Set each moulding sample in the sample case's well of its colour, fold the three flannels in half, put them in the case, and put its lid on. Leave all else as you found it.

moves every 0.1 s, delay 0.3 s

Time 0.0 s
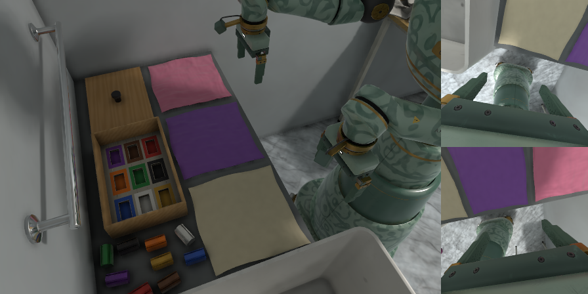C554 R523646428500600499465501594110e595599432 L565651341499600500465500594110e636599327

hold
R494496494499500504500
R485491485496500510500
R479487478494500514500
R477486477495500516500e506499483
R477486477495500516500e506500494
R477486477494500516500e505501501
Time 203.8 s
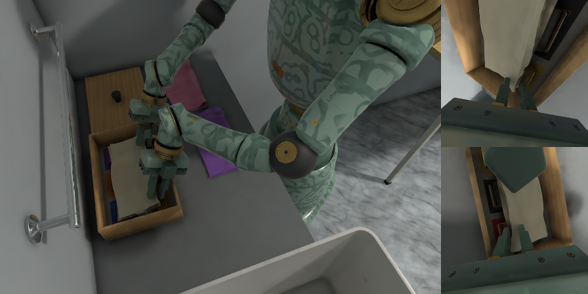C554 R444681387470583454416454472019e494632477 L458681345469583454584546528020e535619335

R504484501503501493500 L503484501503500494500
R504479501504501496504 L504479501504500496505e498490491
R506476502506501498500 L506477502505501498500
R508478503507502499500 L507478503506502499500
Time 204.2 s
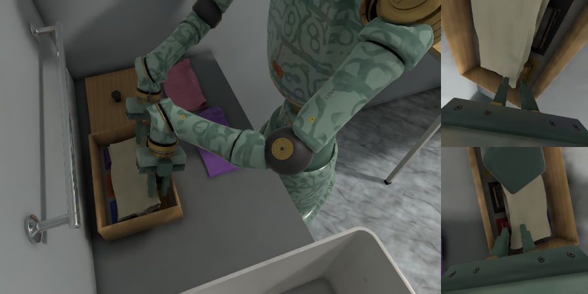C554 R446678388482589458410468470024e491629474 L460678346482589458590532530024e533616335

R505486502 L506486502
L503495501502500500500
hold
L500500500
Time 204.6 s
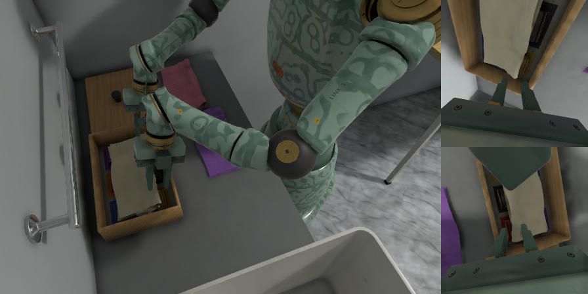C554 R448670389484592465409472470028e489627473 L462669347483592465591528530029e534613331

R504499502501500500506 L503499502500500500506
R517493512505501499500 L517493513504501499500
R531488523508502498500 L532488524508502497500
R539490529509502497500 L541490530509502497500
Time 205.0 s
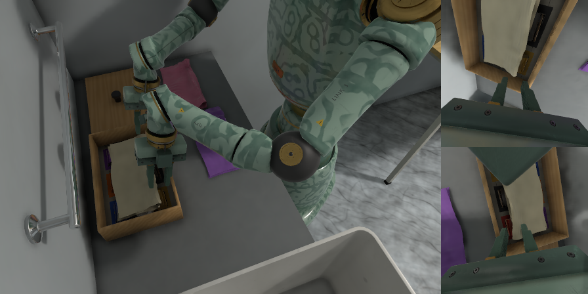C554 R448668389484593466409473470028e489627472 L462668347484593466591527530029e534613330

R541497532509501497500 L543497533509501497500
R541504532509501497500e514512519 L543504533509501496500
R541510532508501496500e516513519 L542509533508501496500
R541514531508501496500 L542514533507501497500
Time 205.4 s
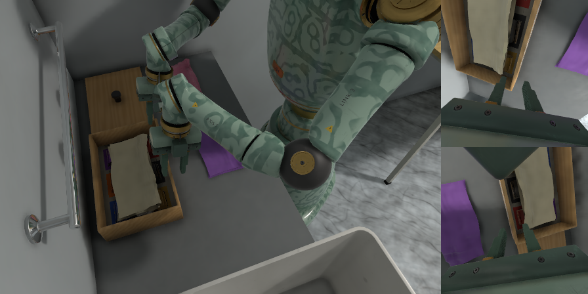C554 R460665397485596475407478470034e491629477 L474665356485596475593522531035e540614325

R540516531507501497500 L542517531507501497500
R537517527506501497500 L539517527506500497500
R535517523506500497500 L536517523505500496500
R533518519505500496500 L533517519504500497500
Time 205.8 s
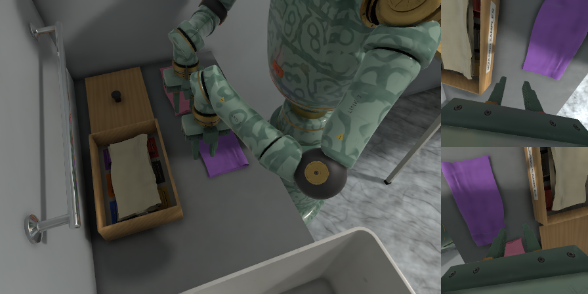C554 R479669412490599488406486469034e499636489 L494669371489599488594514531035e549620323

R530518517504500497500 L531517517504500497500
R527518514504500497500 L528518514504500497500
R523518511503500497500e516507507 L524518511503501497500
R514512506 L514511506
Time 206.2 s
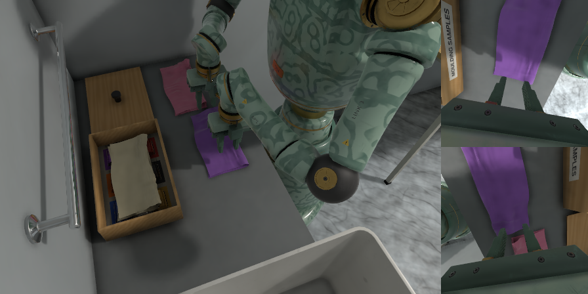C554 R492676421493600495405492468034e503638494 L508676380493600495594508532035e554624324

hold
L500500501
L500500500
hold
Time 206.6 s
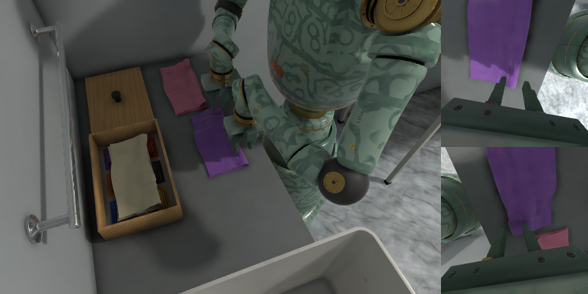C554 R502683426497600499405496468034e509641498 L517683385497600499595504531035e560628325

hold
R502505501500500500503 L500506499500500500503
R503510502500500501504 L501511498500500501500
R504511502 L501513498
R504510501 L501512499
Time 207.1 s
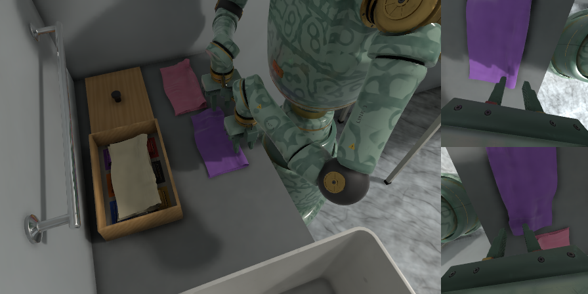C554 R502683426497600499405497468034e509641498 L517683385497600499595503531035e560628325

R503509501 L500510499
R502508501 L500508499
R501507501 L500507500
R501506500 L501506500
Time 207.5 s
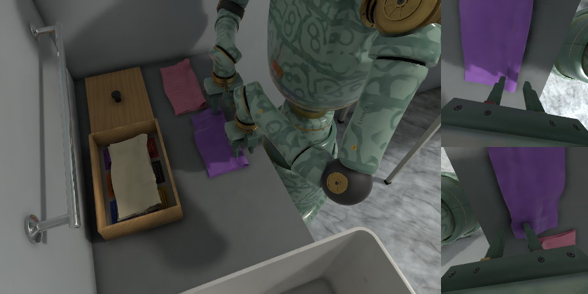C554 R503688426496600499405496468038e511641499 L518689384496600499595504531038e562629326

R500506500 L501505501
R500505500 L500505500
R500505500 L500504500
R500504500 L500503500
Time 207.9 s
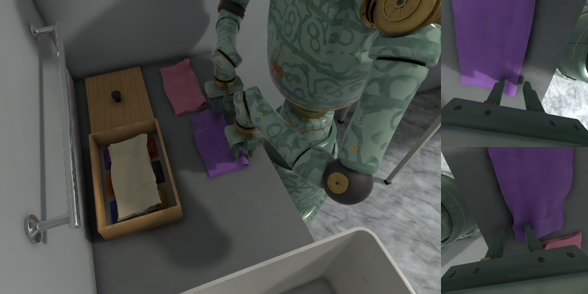C554 R503691426496600499405496468038e512641499 L518692384496600499595504531038e563630327

R500503500 L500502500
R501503500 L500502500
hold
hold
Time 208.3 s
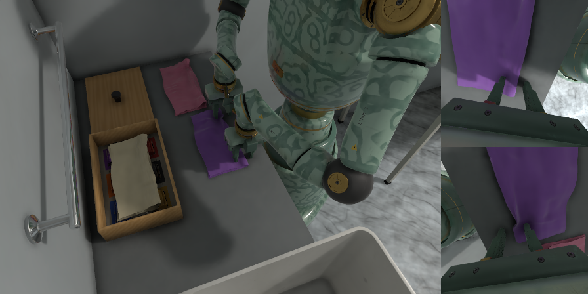C554 R503693426496600499405496468038e512641500 L518694384496600499595504531038e563630327

R499502500500500500495 L499501500500500500495
R498502499 L497501499
R497502499500500500493 L497501499500500500494
R495502499 L496501499
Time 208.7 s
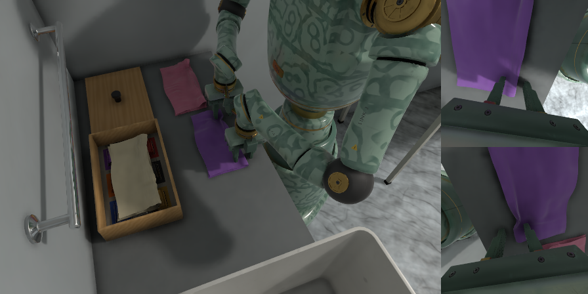C554 R503694426496600498405495468033e512641500 L517694384496600499595505531033e563630327

R496502499500500500494 L496501499500500500493
R495502498 L495501498
R495502498500500499494 L496501498500500500494
R494502498 L495501498
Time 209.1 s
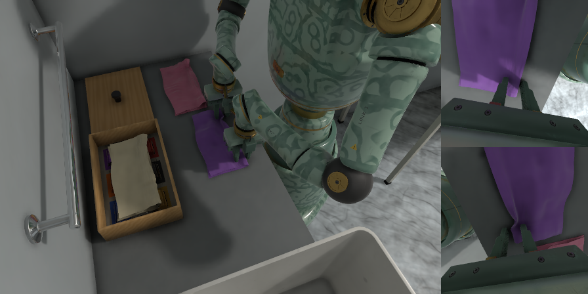C554 R502694426495600498405495468020e512641499 L516694383495600498595505531019e563630327

R495502499500500500495 L496501498500500499496
R495502499 L495502498
R495502499500500500497 L495502498500500500496
hold
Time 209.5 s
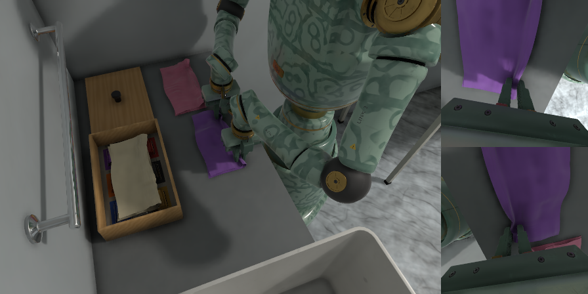C554 R501693425496600499405496468009e511641498 L515694383496600499595505531010e562630327

R497503499500500501497 L497502498
R497503499
R498503499500501500500 L497502498500499501497
hold
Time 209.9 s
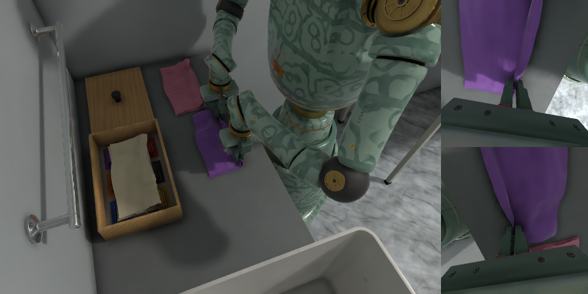C554 R500693425496600499405496468003e510641498 L514694383496600499595504531008e561630327

L499502498499500500497
hold
hold
R498494498499500501500 L499493497499500501500
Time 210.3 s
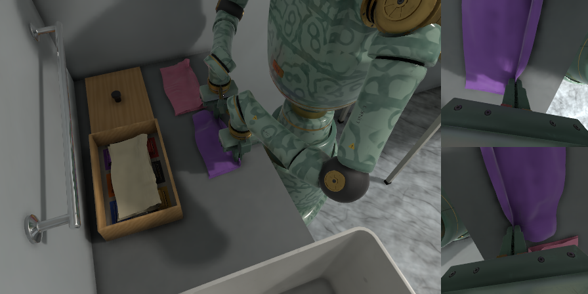C554 R499693425496600499405496469002e510641498 L513694383496600499595504532002e561630327

R497485498499500502500 L498484496499500502500e502498496
R496479498499500504500 L496478496499500504500
R494475497498500505500 L495475496498500505500
R489471494498500507500 L490471493497500508500
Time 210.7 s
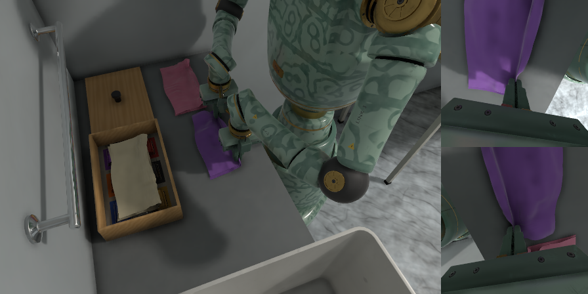C554 R499691425495600498405495469002e510641498 L513691382495600498595506531002e561630327

R484468491497500510500 L484468490497500510500
R480466488497500511500 L480467487496500510500
R477466486497500511500 L477466486496500510500
R478469486497500509500 L477469486497500509500
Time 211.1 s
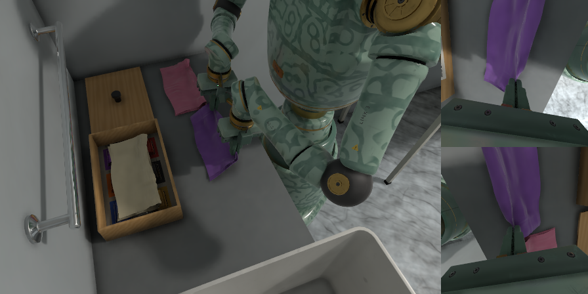C554 R494678422484599494407483469002e507640496 L509678379483598495593518531002e560626323

R479472487498500508500 L479473486497500507500
R480474487498500506500 L481475486497500506500
R480476487498500505500 L481476487498500505500
R481479487498500504500 L481478487499500504500
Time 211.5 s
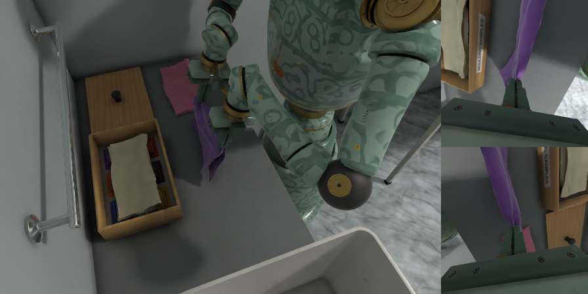C554 R486666417472595491409470470002e504639492 L500666374472596491591530530002e557622320

R483482488499500503500 L482482487499500503500
R489489492 L489489492
hold
L500499500
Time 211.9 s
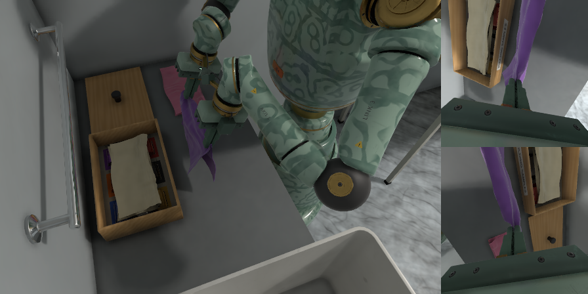C554 R477656411465593488412464470002e499636485 L492656368465593489588536529002e554617317

hold
hold
hold
hold
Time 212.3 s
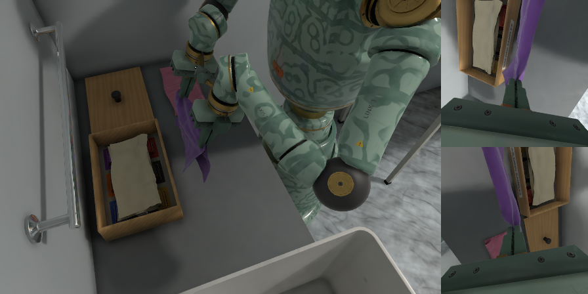C554 R475654410465593488412463470002e497635482 L490654367465593488588537529002e553615317

L501500500
hold
hold
hold
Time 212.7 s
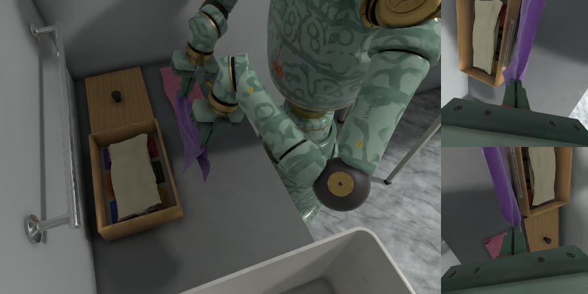C554 R475654410465593488412463470002e497635482 L490654367465593488588537529002e553615317

hold
hold
hold
hold
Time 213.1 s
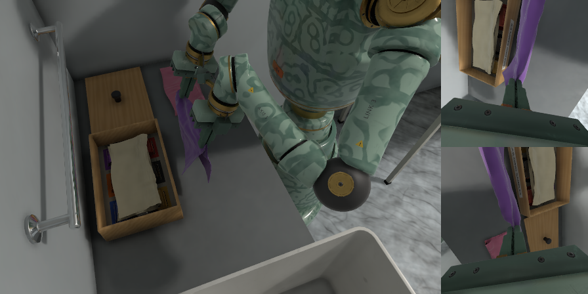C554 R475655410465593488412463470002e497635482 L490654367465593488588537529002e553615317

hold
hold
hold
hold
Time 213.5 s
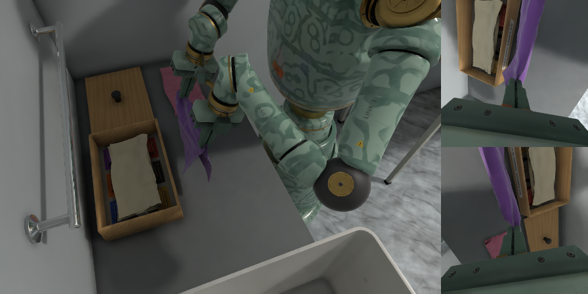C554 R475655410465593488412463470002e497635482 L490654367465593488588537529002e553615317

hold
hold
hold
R491491493500501501500 L490492492499500501500
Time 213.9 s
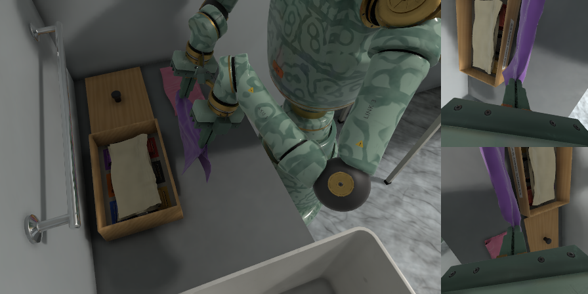C554 R475655410465593488412463470002e497635482 L490654367465593488588537529002e553615317

R481484485499501502500 L480485484499500502500
R476485482499500503500 L475485481500499503500
R474488483499500503500 L474488483500500503500
R472491485499500503500 L472492484499500503500
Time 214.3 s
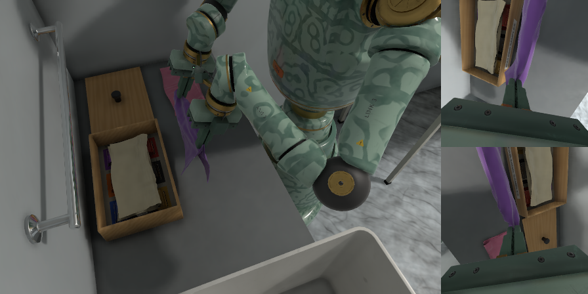C554 R471651407464592488412462471002e495633478 L486651363464592488588538529002e552613316

R470495485499500503500 L470495485498500503500
R468497485499500503500 L468497485498500503500
R466497485498500504500 L467497485499500504500
R466497486498499504500 L466497485499500504500
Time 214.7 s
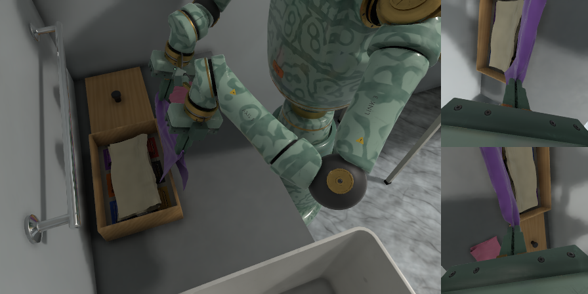C554 R461648401461591487413459471002e490628474 L475648357461591487586541529002e549611315

R466498487499499504500 L466499486499500504500
R465500487499500504500 L466500487499500504500
R464501487498500504500 L465501487499500504500
R464503488498500504500 L465503488498500504500
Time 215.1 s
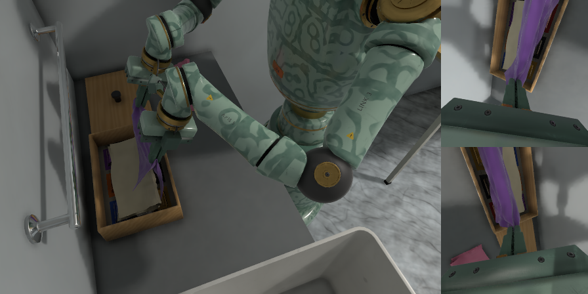C554 R446647394457589486415455472002e485622470 L460647350457589486585545528002e544610318

R465504489498500504500 L466505489498500505500
R470505491498500504500 L471506490
R476506492499499504500 L476506491499500503500
R481506494 L481506494499500503500
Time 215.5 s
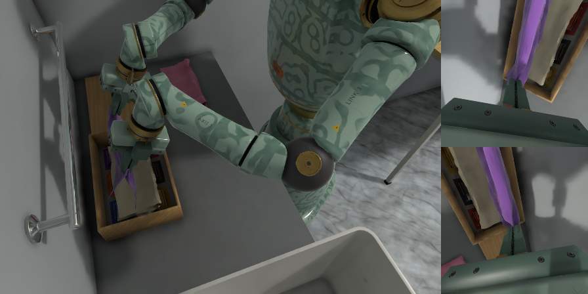C554 R431648388453587485417450473002e481615465 L445648345453587484582550527002e537609323

R485507496499500502500 L486507495
R488508497 L489508496499500502500
R490508497 L491508497
R493509498500500501500 L494509498
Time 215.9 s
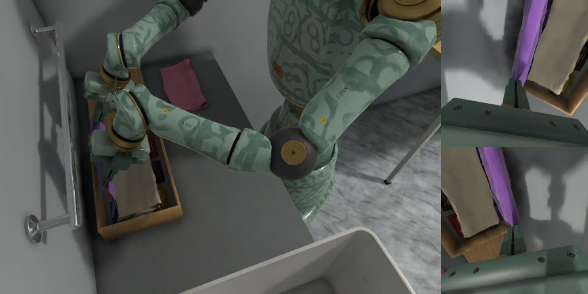C554 R421651385450585483420447473002e479610460 L435651341450585484581553526002e532608328

R495509500 L496509499
R498505500500500501500
R500501500 L500501500
hold
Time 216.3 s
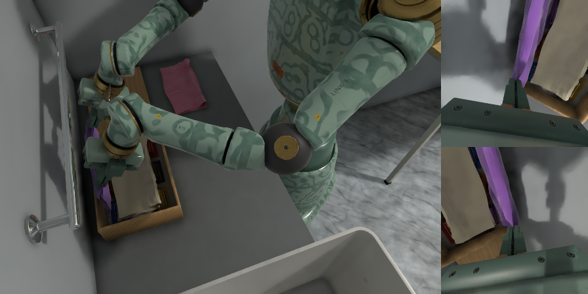C554 R417655383449584483420446474002e480609457 L431655340449584483580554526002e530608331

hold
hold
hold
hold
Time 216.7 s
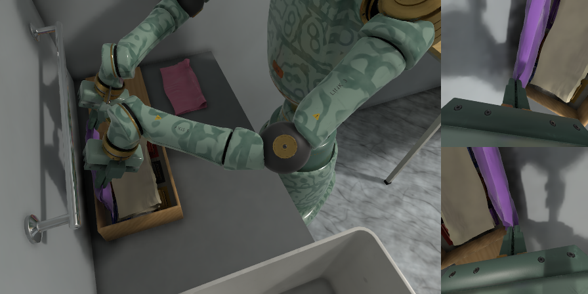C554 R417656383448584483420446473002e480609457 L431656340449584483580554526002e529608331

hold
hold
hold
hold
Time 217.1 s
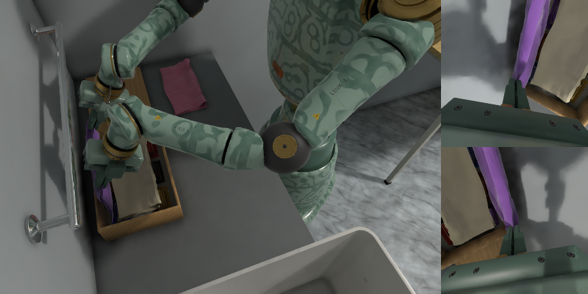C554 R417656383448584483420446473002e480609457 L431656340449584483580554526002e529608331

hold
hold
hold
R501504501 L501504500
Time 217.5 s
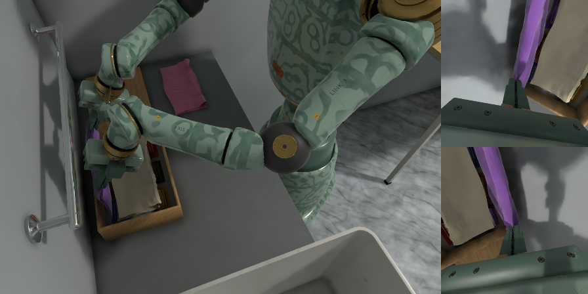C554 R417656383448584483420446473002e480609457 L431656340449584483580554526002e529608331

R502510501 L502510501
R504512501 L504512501
R506510502 L506510502
R509508503 L509508503
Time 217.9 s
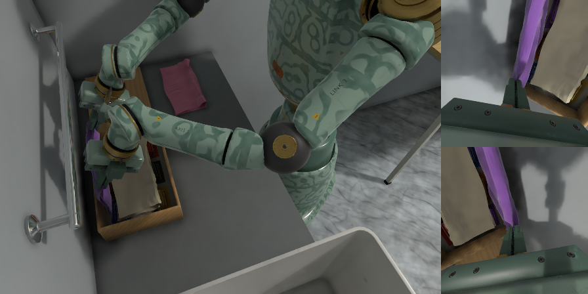C554 R417657384448584483420446473002e480609457 L431657340449584483580554526002e529609331

R512507505 L512507504
R516507506 L516507505
R519508506 L519507506
R519509506 L520509506
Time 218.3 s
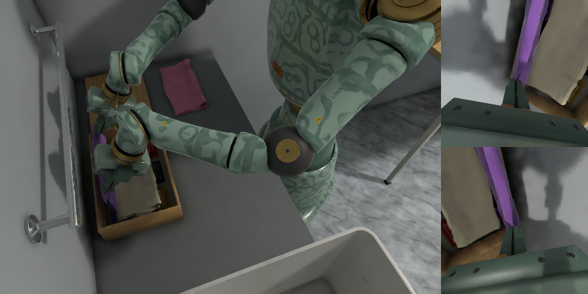C554 R421662385448584483420445473002e482613459 L435662341448584483580554526002e533612331

R518510507 L519511505
R518513506 L518513506
R517515506 L517514506
R516514506 L516514505
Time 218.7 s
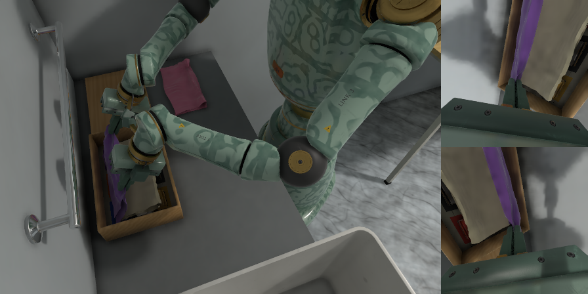C554 R428666387448584483420446474002e483618463 L442666344448584483580554526002e537615328

R515513505 L515513504
R514512505500500499500 L514512504500499499500
R513511504 L513511504
R511510504501500499500 L511510504500500499500
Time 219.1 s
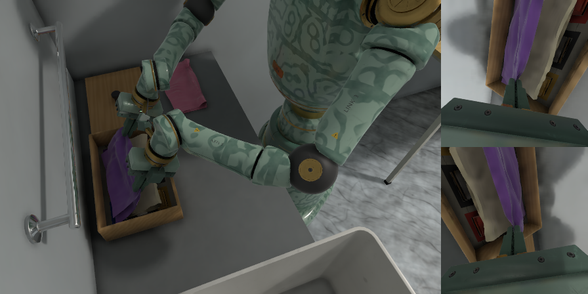C554 R435672389448584483420446473002e487623467 L449672346448584483580554526002e543619327

R509508503 L510509503
R508507503 L508507502
R507506503 L507505502
R504503502 L504502501
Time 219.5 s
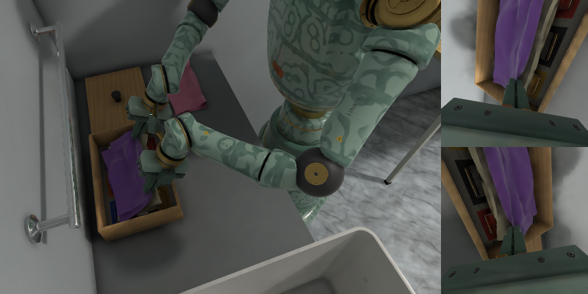C554 R440677391449585483420447473002e489626469 L454677348450585483580553527002e546621326

hold
L500500500
hold
R499499500 L500499500
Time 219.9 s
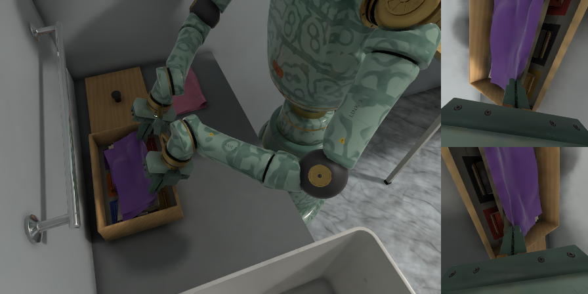C554 R442679392450585484420447473002e490628471 L456679348450585483581553527002e549622326

R496496499 L497496499
R493493498500500499500e493492497 L493493497501500499500
R490489497 L490490496
R488486496500500499500 L487486496
R485482495500500499500 L485482495500500499500
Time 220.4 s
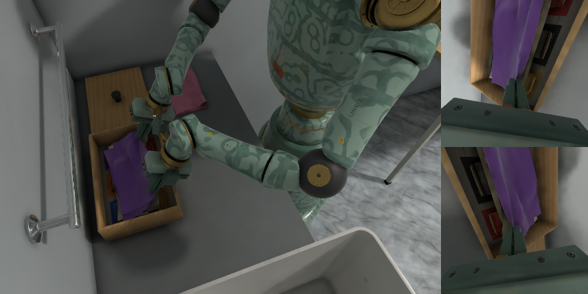C554 R441678391450585484419447473002e489626470 L455677348450585484581552527002e547622326

R481478495 L482477494
R479472494500500499500 L480472493
R480468494 L480468494500500499500
R488465496501500499500 L487465496
